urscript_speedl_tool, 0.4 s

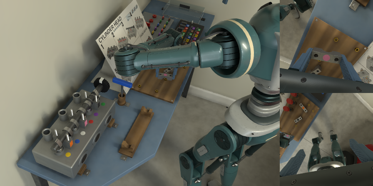R 442 526 1091, 0 100 0, 88 0 47, 110. L 179 851 947, -1 100 0, -99 -1 11, 65. Base. Camera 942, 5 72 69, 100 -7 0

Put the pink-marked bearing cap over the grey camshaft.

speedl(in_tool([0.000, 0.000, 0.000, 0.00, 0.00, 0.00]), a=5) # right
rq_move(0) # right
speedl(in_tool([0.144, 0.134, -0.118, 0.01, 0.01, 0.11]), a=5) # left
rq_move(127) # left
set_base([0.000, 0.000, 0.000])
